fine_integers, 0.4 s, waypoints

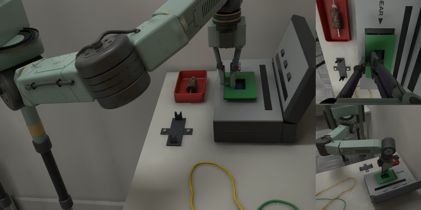R 691 134 103, 0 -1 -100, 100 0 0, 11. Camera 710 -659 544, -21 82 -54, 98 17 -12
69100,13429,10311,22188,22221,-91,1094

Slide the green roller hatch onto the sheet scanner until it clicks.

69107,14911,9788,22180,22248,27,0
